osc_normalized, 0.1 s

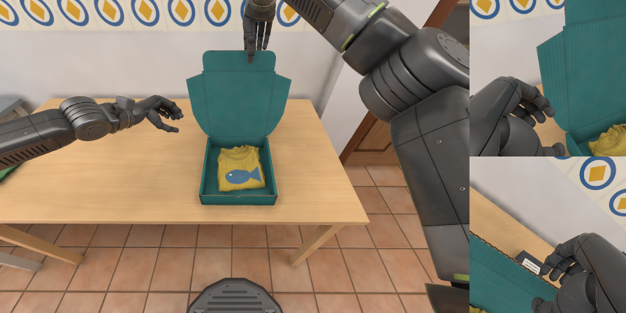R 651 -40 376, 0 0 -100, 100 0 0, 30, tips 15 24 124, 21 69 125, 4 69 125, -13 70 122, -28 71 109. L 546 179 222, 21 -58 -79, -95 8 -31, 35, tips 15 -22 124, 21 -72 125, 4 -72 125, -13 -73 122, -27 -75 109. Base. Head 0 46. Camera 97 2 572, 66 0 -75, 0 -100 0

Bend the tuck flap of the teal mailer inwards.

[-0.004, -0.005, 0.004, 0.000, 0.000, 0.000, 0.37, 0.000, 0.000, 0.000, 0.000, 0.000, 0.000, 0.000, 0.000, 0.000, 0.000, 0.000, 0.000, 0.000, 0.000, 0.000, 0.000, 0.000, 0.000, 0.000, 0.000, 0.000, 0.28, 0.000, 0.000, 0.000, 0.000, 0.000, 0.000, 0.000, 0.000, 0.000, 0.000, 0.000, 0.000, 0.000, 0.000, 0.000, 0.000, 0.000, 0.000, 0.000, 0.000]
